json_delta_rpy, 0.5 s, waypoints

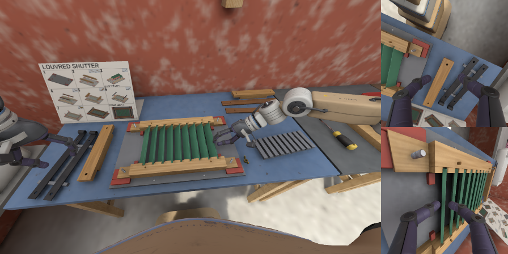R 397 -160 60, 3 69 -72, 1 72 69, 16, tips 0 -17 146, 0 16 147. L 307 361 188, 0 0 -100, -43 90 0, 53, tips 0 35 146, 0 -35 146. Base. Camera 97 -8 530, 64 -7 -76, -10 -99 0

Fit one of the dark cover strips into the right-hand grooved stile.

{"right": {"position": {"x": 0.4, "y": -4.5, "z": 82.3}, "rotation": {"roll": 0.0, "pitch": 0.0, "yaw": 0.1}, "thumb": {"thumb_x": 0.0, "thumb_y": -0.1, "thumb_z": 0.0}, "index": {"index_x": 0.0, "index_y": 0.1, "index_z": 0.0}}, "left": {"position": {"x": 0.0, "y": -0.1, "z": 0.1}, "grip": 0.43, "thumb": {"thumb_x": 0.0, "thumb_y": 0.0, "thumb_z": 0.1}, "index": {"index_x": 0.0, "index_y": -1.0, "index_z": 0.0}}, "base": {"forward": -0.1, "left": 0.1, "turn_left": 0.0}}
